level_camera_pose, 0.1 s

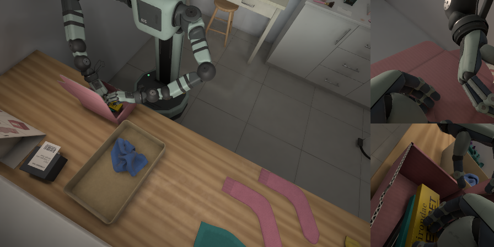R -325 863 566, 1 100 0, 64 -1 -77, 24, tips 13 21 105, 18 57 106, 3 58 105, -10 58 103. L -272 799 500, -79 57 -21, 55 82 15, 30, tips 13 -18 104, 18 -61 105, 3 -61 105, -10 -59 102. Base. Camera 1664, 10 89 45, 99 -11 0
R419716391501600500564499423024t500500500i500500500m500500500r500500500 L432700375421557479555582515030t500500500i500500500m500500500r500500500 B500500500

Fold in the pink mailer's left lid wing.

R419718392501600500564500423025t498499501i499500500m500499500 L429700371422558475555582518031t500500501r500499500
